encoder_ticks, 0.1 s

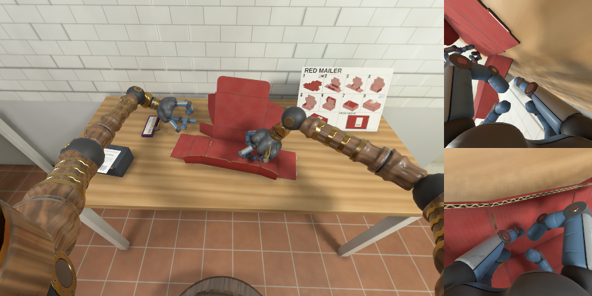R joints 39 67 -93 97 80 -67 20, 686 -15 16, 3 44 -90, 80 52 28, 9, tips 0 6 175, 34 0 132, 0 34 132, -34 0 132. L joints 42 61 -66 43 114 -82 -100, 850 290 48, 12 -85 -51, 4 51 -86, 15, tips 0 0 179, 34 0 132, 0 -34 132, -35 0 132. Torso joints 267. Base. Camera 114 14 728, 64 11 -76, 17 -99 0
2497,2812,990,3153,2954,1286,2272,9,0,6,175,34,0,132,0,34,132,-34,0,132,2521,2746,1294,2538,3346,1117,915,15,0,0,179,34,0,132,0,-34,132,-35,0,132,267,0,0,2048

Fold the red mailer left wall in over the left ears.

2494,2810,988,3149,2952,1287,2271,17,0,-3,180,34,0,132,0,34,132,-34,0,132,2497,2746,1299,2532,3339,1120,911,15,0,1,179,35,-1,132,0,-34,132,-34,1,132,267,0,0,2048
